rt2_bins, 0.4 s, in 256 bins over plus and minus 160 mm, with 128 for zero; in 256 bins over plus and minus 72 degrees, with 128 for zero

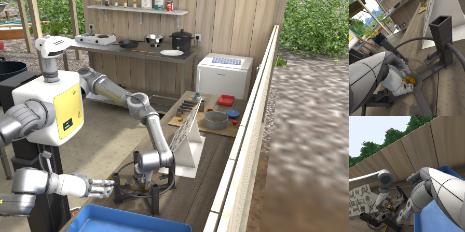R 431 -357 251, 20 84 -50, 97 -23 0, 104, tips 9 -10 133, 25 112 135, 7 113 135, -11 113 131. L 532 -117 59, 0 0 -100, 56 -83 0, 28, tips 15 -29 134, 26 -73 135, 7 -73 135, -11 -43 71. Base. Camera 868 -1107 933, -19 87 -45, 97 22 3

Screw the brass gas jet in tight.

0 128 128 128 128 128 128 0 128 128 128 128 128 128 128 128 128 128 128 128 127 128 128 128 128 126 206 129 125 128 128 131 128 128 131 128 128 128 128 128 128 128
